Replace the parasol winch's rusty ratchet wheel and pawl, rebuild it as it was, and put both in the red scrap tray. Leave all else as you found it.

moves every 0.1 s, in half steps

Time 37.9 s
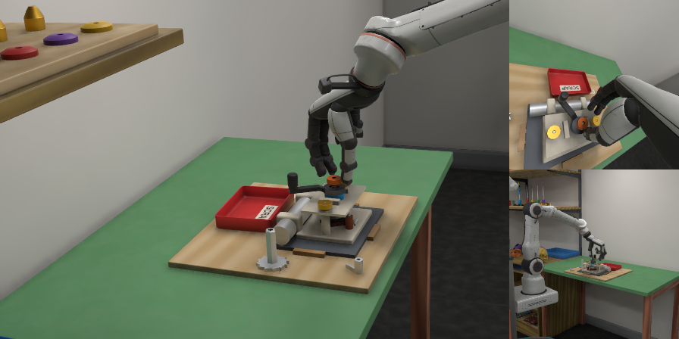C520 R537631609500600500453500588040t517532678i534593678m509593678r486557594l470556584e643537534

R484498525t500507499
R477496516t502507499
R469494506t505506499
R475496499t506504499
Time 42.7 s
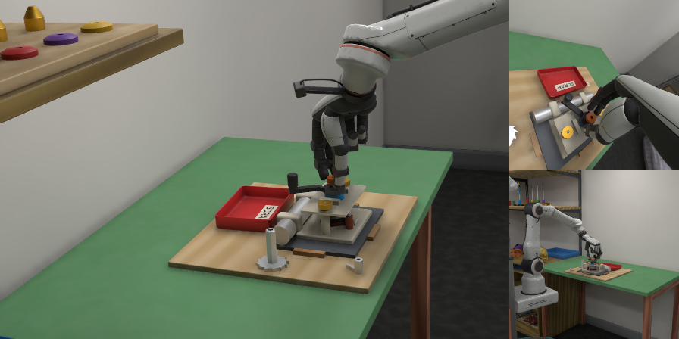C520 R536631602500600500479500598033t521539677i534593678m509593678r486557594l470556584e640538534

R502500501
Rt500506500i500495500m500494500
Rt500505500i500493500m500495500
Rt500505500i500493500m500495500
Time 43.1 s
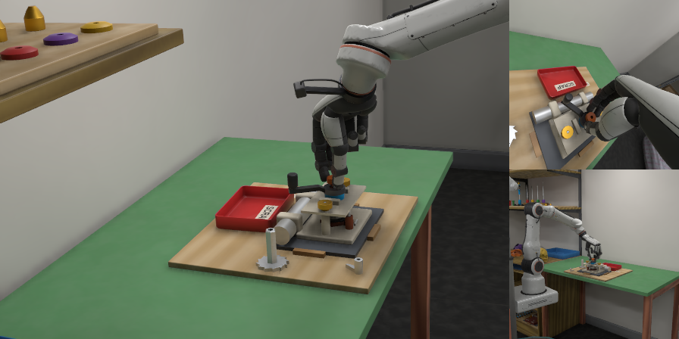C520 R536631602500600500479500598021t521546677i534588679m509587678r486557594l470556584e640538534

Rt500502499i499498499m500499499
R501500498t500506498i499498499m500498499r500501499l500500499
R501500498500498500500t501510497i499497498m500496498r500500496l500500496
R502498501502484501500t501512497i499495498r500500496l501501496
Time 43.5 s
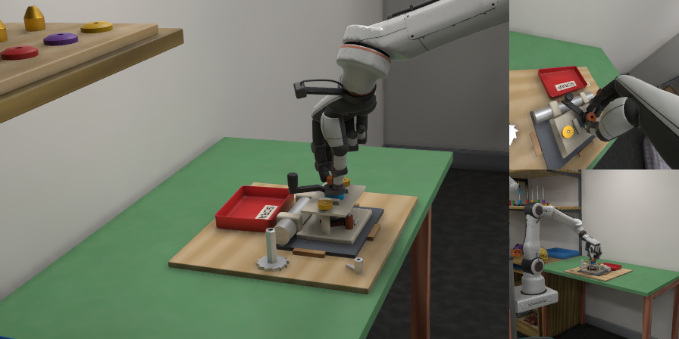C520 R536631601500600500478500598019t521547677i534587678m509586678r486557592l470556583e640538534

R502498501500470500500t501510497r500500496l501501496
R502498501499464502500t501511497i499494499m499494498r500500496l501501497
R504498501499468502500r500500496l501501497
R502494501499480502500r500501496l500501497
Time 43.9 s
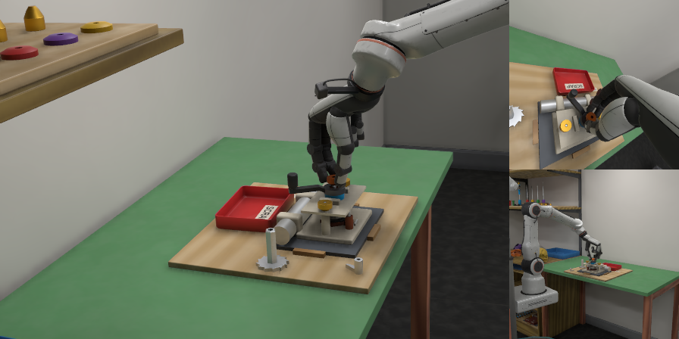C520 R536631601500600500456500590018t521547677i534586679m509586678r486557587l470557578e645537532

R502492501m500495498r499501496l500501497
R502492501
Rr499501497l500501497
hold
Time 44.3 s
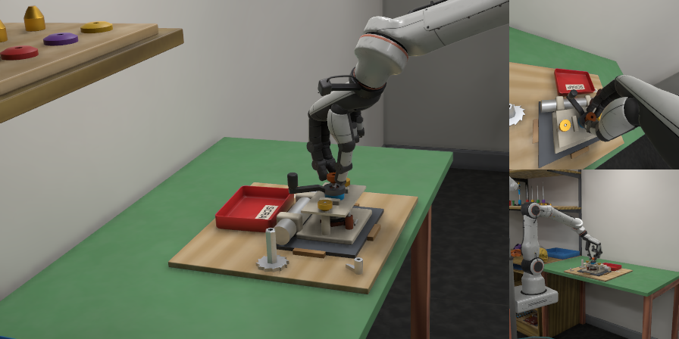C520 R536630602500600500453500588017t521547677i534586679m509586678r486558582l469559574e645537532

Rr500502498l500501498
hold
Rr500502498
R500496500
R498482499
R493466496
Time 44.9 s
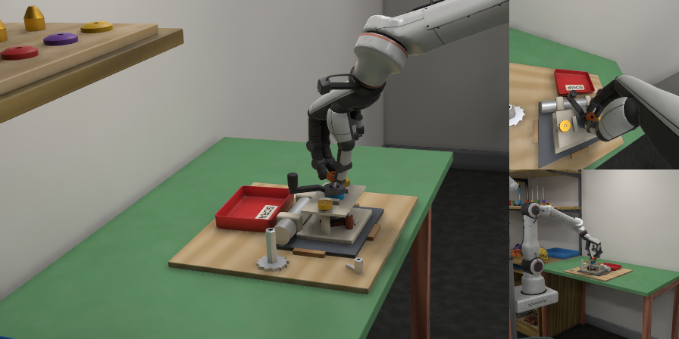C520 R536629602500600500453500588017t521547677i534586679m509586678r486560580l469559572e646537532

R462458487500498500500
R430462477500496500500
R407476470501496498500
R401490467500496500500
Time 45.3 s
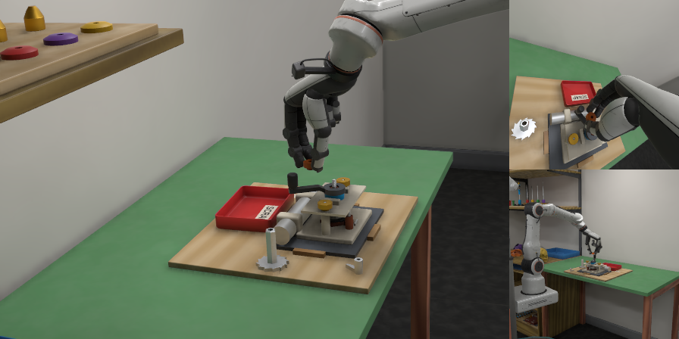C520 R525621598500600500452500588017t521547677i534586679m509586678r486560580l469559572e637538535

R401504467499496502500
R405520470499496502500
R416548473499494502500
R431572478
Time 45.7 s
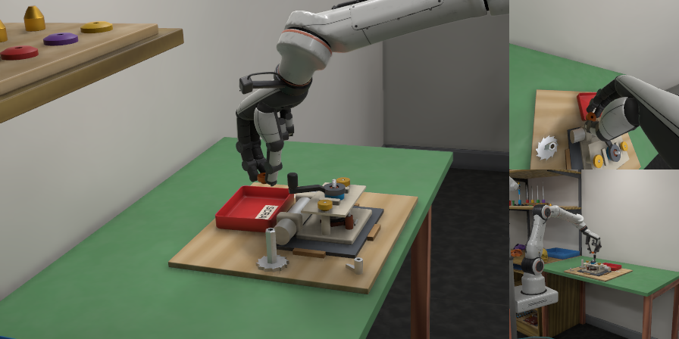C520 R501626590501600500448501586017t521547677i534586679m509586678r486560580l469559572e620542539

R454588486499496502500t500510498i499494498r499501500
R471598492
R487594496501496504500
R496578499
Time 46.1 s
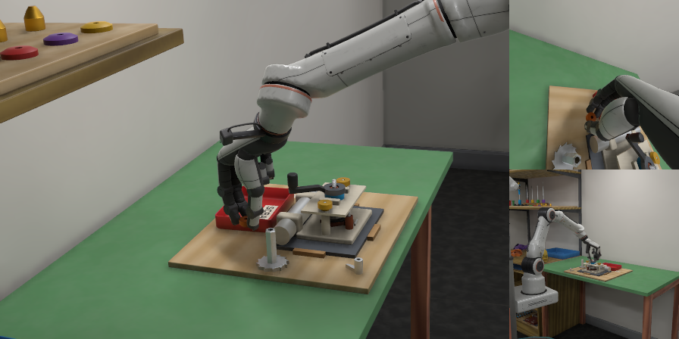C520 R493646588501600500446501584018t521547677i534586678m509586678r485561580l469559572e609546540

R502554499
R504534501
R504514501
R504506501
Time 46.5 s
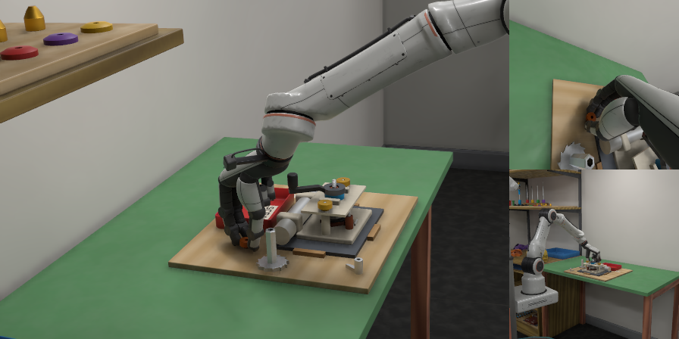C520 R493655588500600500446500584018t521547677i534586678m509586678r485561580l469559572e606548541

hold
hold
Rt500505498i499498499m500497499
Rt499500500i500499500m500499500
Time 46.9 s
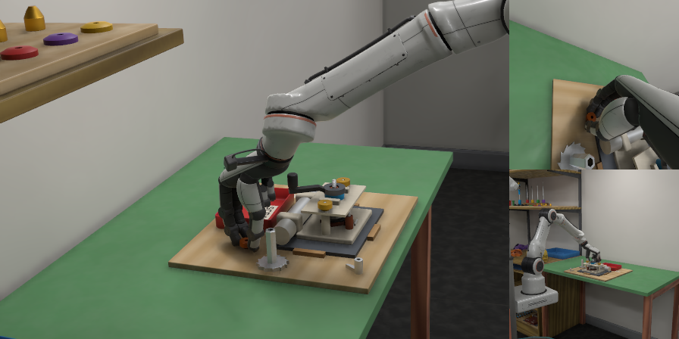C520 R493655588500600500446500584018t521546677i534586678m509586678r485561580l469559572e606547541

Rt500499500i500501500m500501500
Rt500498500i500501500m500502500
Rt500498500i500502500m500502500
Rt500497500i500503500m500503500
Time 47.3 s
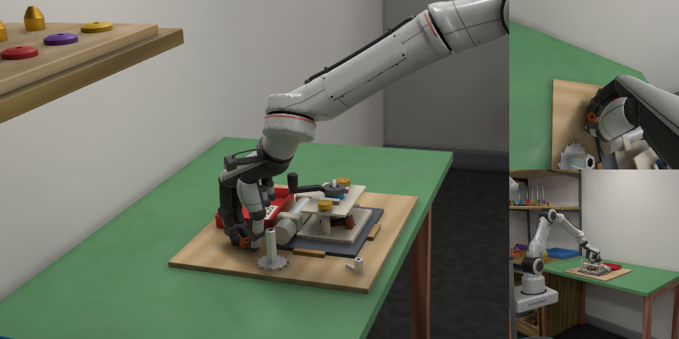C520 R493655588500600500446500584021t521545677i534588678m509588678r485561580l469559572e606547541

Rt500490500i500509500m500509500r500499502l501498504
Rt500483500i500516499m500515499r501497509l500498504
Rt501482499i499517499r500499507l501497508
Rt501486500i499510500m500506500r500499503l500499505
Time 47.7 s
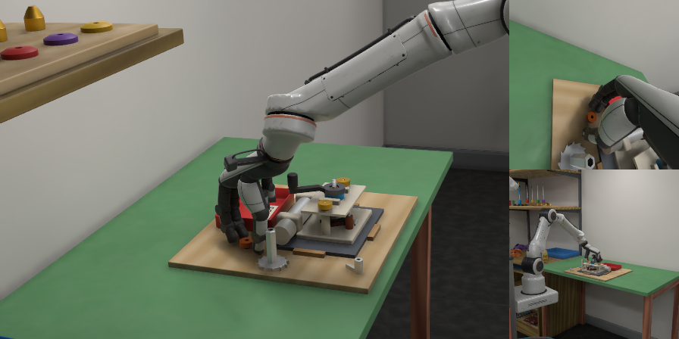C520 R493655588500600500446500584054t521528676i533605677m509602677r486559587l469556579e606548541

Rt501492499i500500501m500500501r500500503l500500504
Rt500502501i501497501l501500502
Rt500506500i501497500r500500503l501500502
Rt500506501i500497500r500500503l501500502
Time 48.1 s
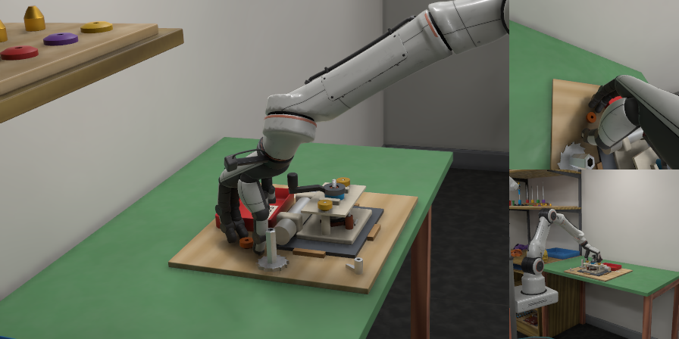C520 R493655588500600500446500584052t522529676i534603678m509602678r486558590l469556582e606547541

Rr500500503l500500502
Rt499502500m501500499r500499502
R502488501r500499502l501499501
R502466501
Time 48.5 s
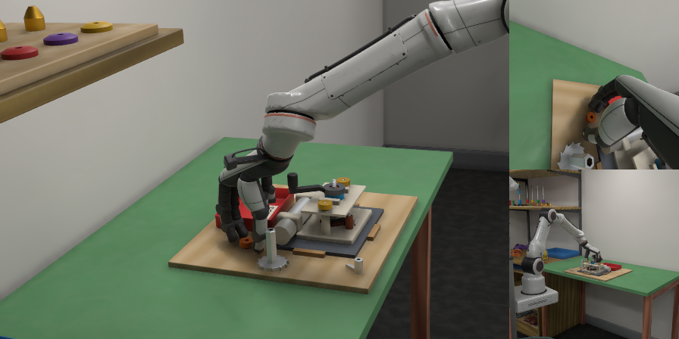C520 R493655588500600500446500584049t521531677i534601678m509602678r486557593l469556584e606547541

R506436502500498500500
R512412503m499500501
R523400507502500499500
R540404512502500499500
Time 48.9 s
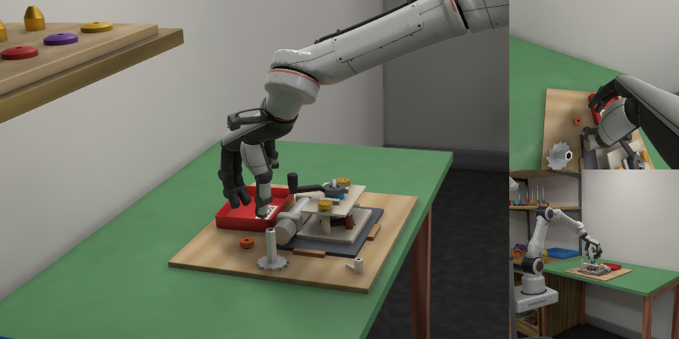C520 R496635589500600502445499584049t521531677i534601678m509602678r486557594l470555584e614544539

R557414519502500499500
R574428524502500499500
R586446527502498499500
R595462532503498497500
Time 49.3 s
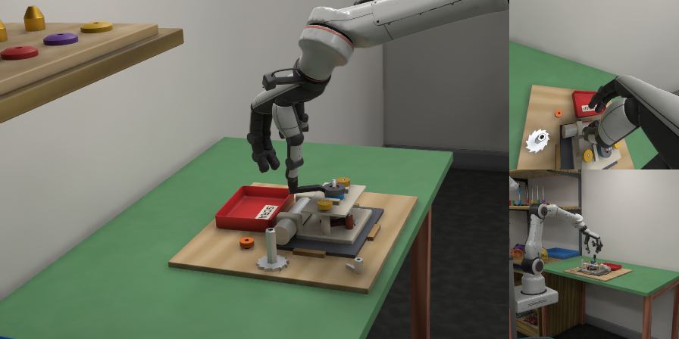C520 R510622594500600504445497583049t521531677i534601678m509602678r486557594l470555584e629539537

R599478531
R599494531503500497500
R586514527
R563536521
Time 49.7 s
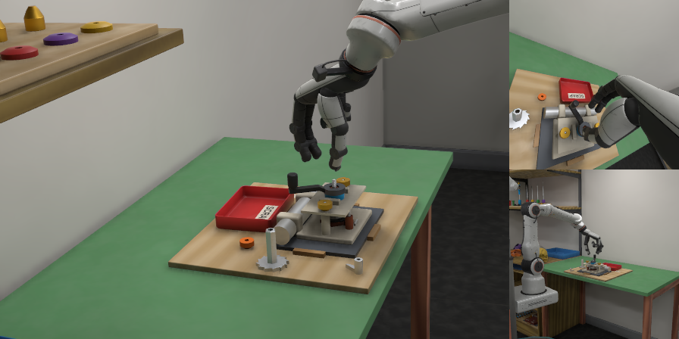C520 R532622601501600505444496583049t521531677i534601678m509602678r486557594l470555584e645537532

R538546513
R517538505502500499500
R506520502
R502508499
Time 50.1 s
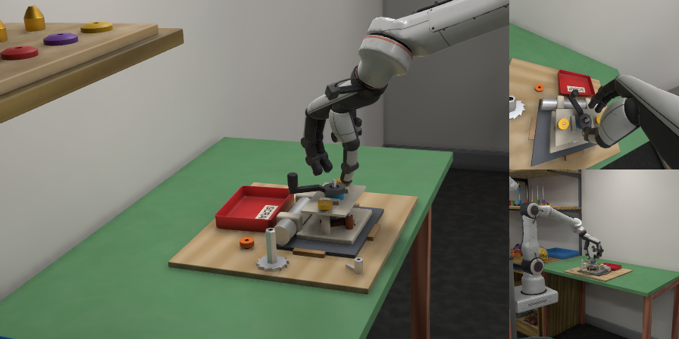C520 R536629602501600506444495583049t521531677i534601678m509602678r486557594l470555584e647537531

hold
hold
hold
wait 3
R500516500
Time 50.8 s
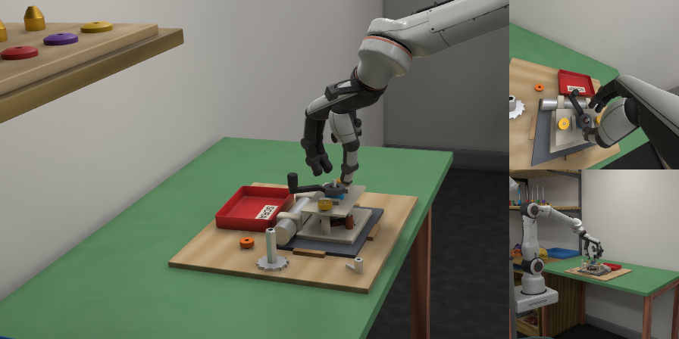C520 R536629602501600507444495583049t521531677i534601678m509602678r486557594l470555584e647537531

R500534500
R500536500
R502522501
R502508501
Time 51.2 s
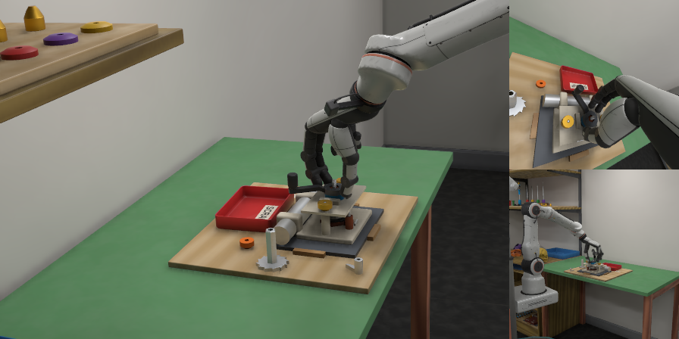C520 R536636602502600506444496583049t521531677i534601678m509602678r486557594l470555584e645537532

hold
hold
Rt500503500i500496500m500496500
Rt500505500i500494500m500494500
Ri500494500m500494500
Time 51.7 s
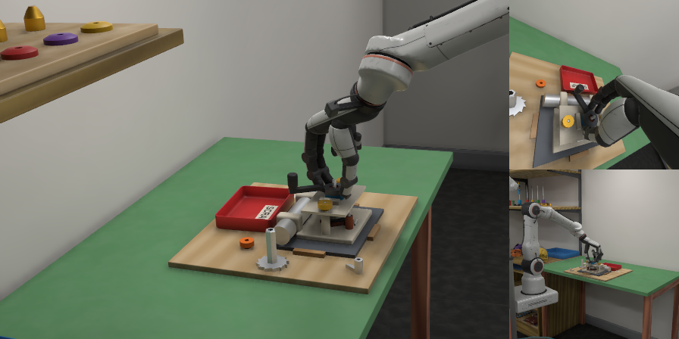C520 R536636602502600506444496583040t521535677i534596678m509597678r486557594l470555584e645537532

Rt500504500i500494499m500494499
Rt500504500i500494500m500494500
Rt500499500i500494500m500499500
Rt500502499i500499499m500499499
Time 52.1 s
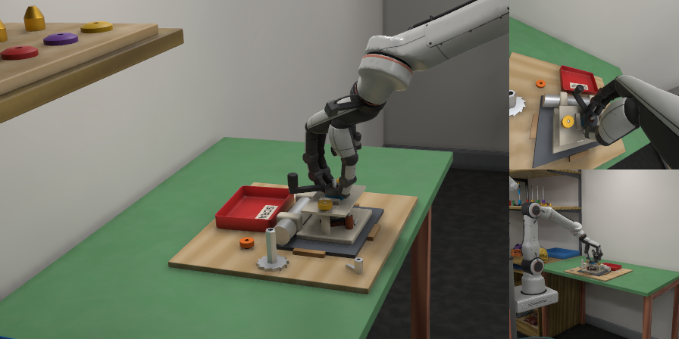C520 R536636602502600507444495583036t521536677i534592679m509594679r486557594l470555584e645537532

Rt501509498i499498498m500496498r500500497l500501498
R502500499t501515497i499495498m500493497r500500496l501500496
Rt501515497i499494499r500500496l501501496
Ri499493499m500493498r500500496l501501496
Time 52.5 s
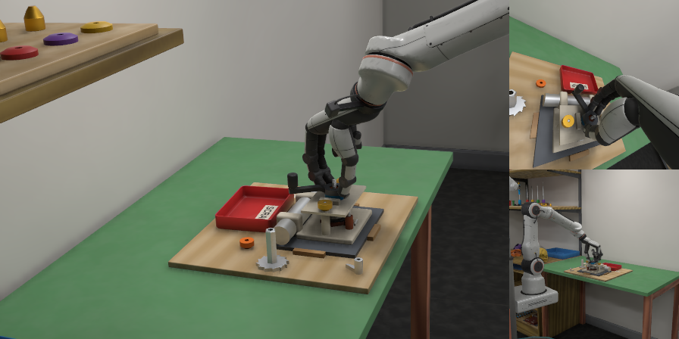C520 R536636602502600506444496583033t521539676i534592678m509593678r486557589l470556580e645537532

R502490501m500492498r500500496l501501496
R500478500i499493498r500501496
R500462500r500501496l500501497
R492456498r500501496l500501497
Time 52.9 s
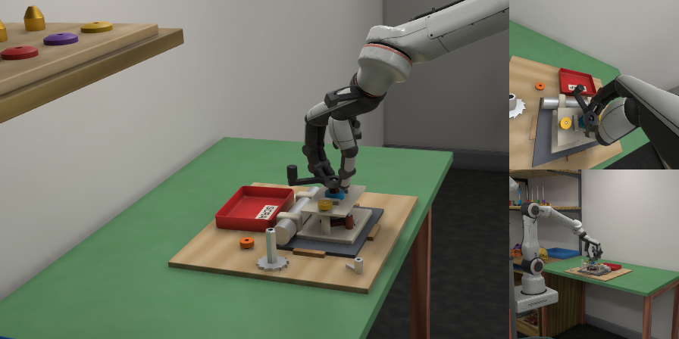C520 R535630602501600507444495583033t521538676i534592678m509593678r486558584l470558576e646537531

R458470486
R422494473r499501497l500501497
R403512467501500498500
R403522469r499502498
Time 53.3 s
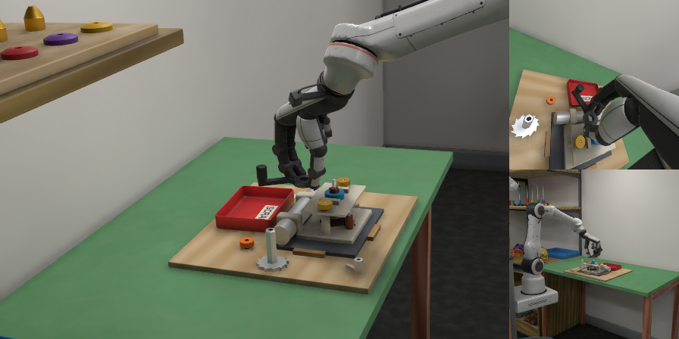C520 R518630596503600507444496583033t521538676i534592678m509593678r486559581l469559573e636538535

R407528470500502500500
R413534470
R419548472r500502499l500501500
R431560478
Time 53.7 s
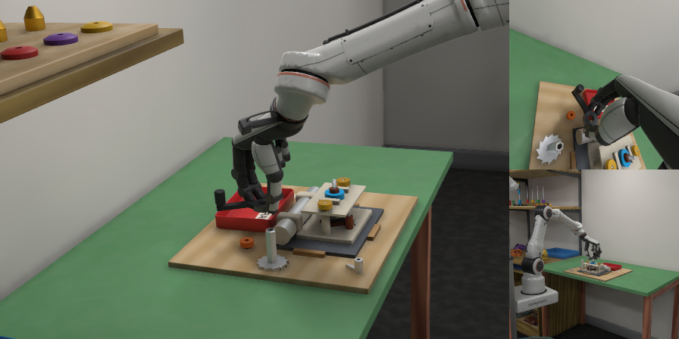C520 R499639590504600507445497584033t521538676i534592678m509593678r486561580l469560572e617543539

R453566484
R478562491
R494546498
R501526502
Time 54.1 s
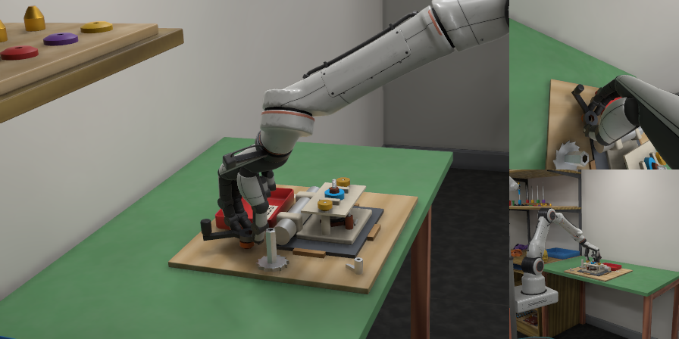C520 R494651588503600507445496583033t521538676i534592678m509593678r486561580l469560572e607547540

R504512501
R504506501499502502500
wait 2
Rt501511498i499495499m500494498
Rt500504499i500498499m500498499
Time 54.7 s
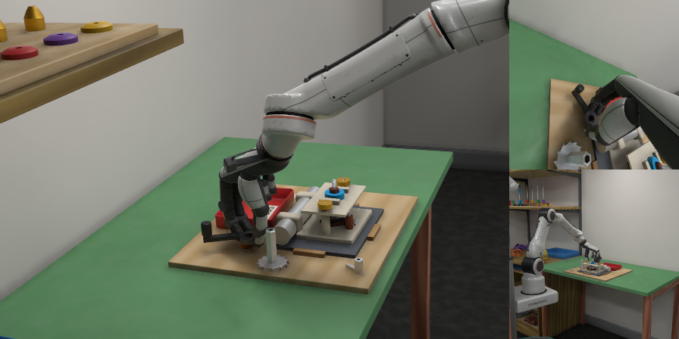C520 R494652588502600506446496584033t521538676i534592678m509593678r486561580l469560572e607547540

Rt500499500i500501500m500501500
Rt500499500i500501500m500501500
Rt500499500i500502500m500502500
Rt500498500i500503500m500503500
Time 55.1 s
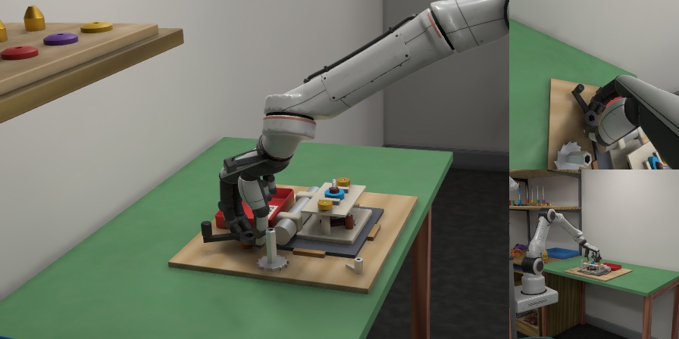C520 R494653588502600506446496584037t521536677i534594678m509595678r486561580l469560572e607547540

Rt500494500i500507500m500507500r500499502l500499502
Ri500507500r500500505l500500504
Rt501497500r500497508l500498505
Rr500498504l501497508
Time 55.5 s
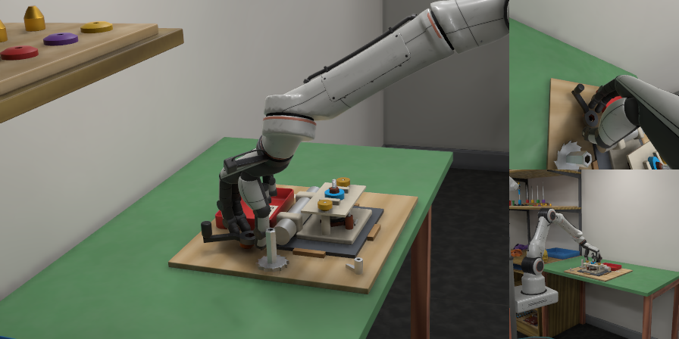C520 R494653588502600506446496584049t521531677i534601678m509601678r486559586l468558577e607547540

R502496501r500496506l502497505
R502488501r500498505l501498504
R502480501l501500503
R502478501r500500503
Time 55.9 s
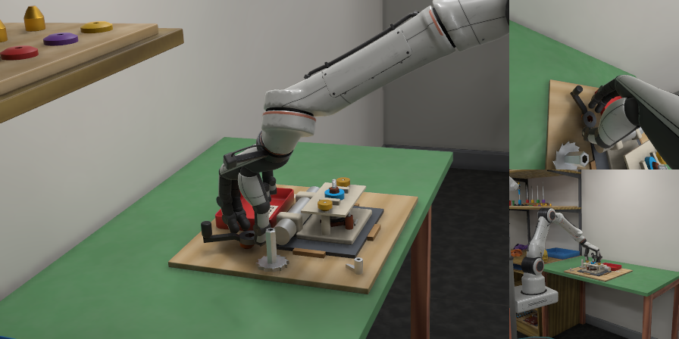C520 R494650588502600506446496584049t522531677i534601678m509602678r486556592l470556583e607547540

R502482501r500501502l500500502
hold
hold
hold
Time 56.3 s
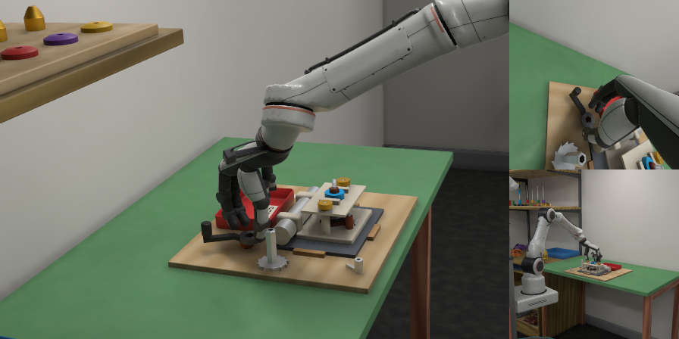C520 R494649588502600506446496584049t522531677i534601678m509602678r486557593l469556585e608546540

R506480500500492500500t500505500i500496500m500494500l501500500
R515460500498484501500
R539444501498476501500t500505500i500496500m500494500
R562442502496470501500t500504500i500496500
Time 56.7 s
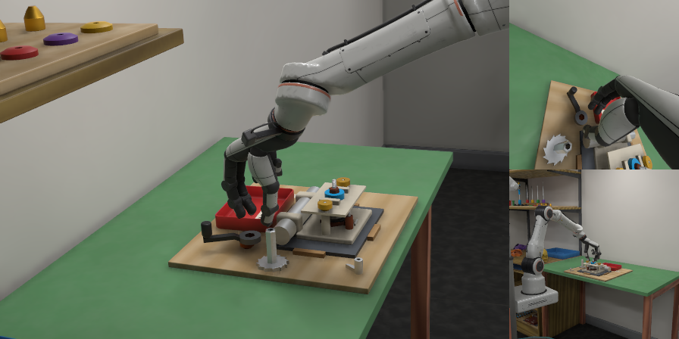C520 R499640588501600506434497575038t522536677i534597678m509595678r486557593l470556585e616543539

R579448500496468501500t499500500i500501500
R587460501494466500500t500504499i500499500m500497499r500500499l500500498
R589470501494466500500t500501500i500499500m500499500r500500501l500500499
R585474502494470500500t500502500i500499500m500499500r499500500
